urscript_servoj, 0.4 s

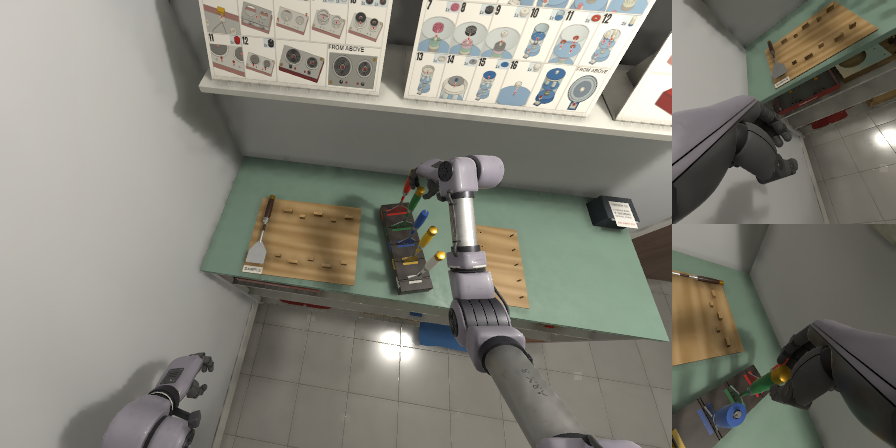R joints 31 11 80 26 -79 -27, 630 -311 325, 0 -2 -100, 90 44 -1, 31, tips 15 24 124, 23 70 125, 5 70 125, -11 40 66, -27 38 59. L joints -50 28 132 11 -55 20, 195 337 214, -21 -1 -98, -98 4 21, 26, tips 15 -26 124, 22 -68 126, 5 -68 126, -11 -40 66, -27 -38 59. Torso joints 761. Base. Camera 221 -7 993, 44 -5 -90, -11 -99 0
servoj([0.5475, 0.1961, 1.3999, 0.4580, -1.3749, -0.4745]) # right
rq_move(172) # right
set_thumb([0.015, 0.024, 0.124]) # right
set_index([0.023, 0.070, 0.125]) # right
set_middle([0.005, 0.070, 0.125]) # right
set_ring([-0.011, 0.040, 0.066]) # right
set_little([-0.027, 0.038, 0.059]) # right
servoj([-0.8713, 0.4954, 2.3033, 0.1834, -0.9625, 0.3499]) # left
rq_move(185) # left
set_thumb([0.015, -0.026, 0.124]) # left
set_index([0.022, -0.068, 0.126]) # left
set_middle([0.005, -0.068, 0.126]) # left
set_ring([-0.011, -0.040, 0.066]) # left
set_little([-0.027, -0.038, 0.059]) # left
set_torso([0.761])
set_base([0.000, 0.000, 0.0000])

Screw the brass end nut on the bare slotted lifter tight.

servoj([0.8039, 0.2634, 0.9891, 0.8163, -1.6174, -1.2480]) # right
rq_move(206) # right
set_thumb([0.015, 0.032, 0.124]) # right
set_index([0.022, 0.062, 0.125]) # right
set_middle([0.005, 0.062, 0.125]) # right
servoj([-0.8700, 0.4928, 2.3035, 0.1817, -0.9651, 0.3475]) # left
rq_move(184) # left
set_index([0.023, -0.068, 0.126]) # left
set_ring([-0.012, -0.040, 0.065]) # left
set_base([0.000, 0.000, -0.0001])
